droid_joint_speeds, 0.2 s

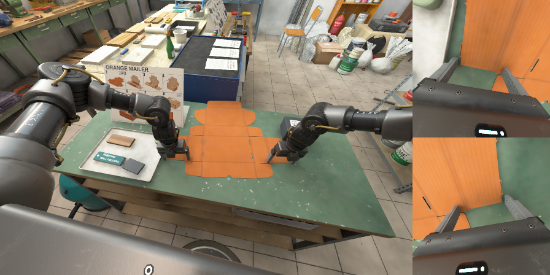R joints 91 26 -124 86 -52 2 -40, 572 -238 15, 6 6 -100, 18 -98 -4, 101. L joints 88 33 -117 106 -59 -13 -9, 487 234 16, 8 -4 -100, 18 -98 5, 101. Torso joints 767. Base. Head 12 50. Camera 124 16 638, 63 13 -77, 21 -98 0

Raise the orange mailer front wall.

[0.01, -0.01, 0.02, 0.04, -0.02, -0.02, 0.04, 0.09, -0.01, -0.05, 0.02, -0.01, -0.02, 0.00, 0.05, 0.09, -0.004, 0.000, 0.000, 0.00, 0.00, 0.00]
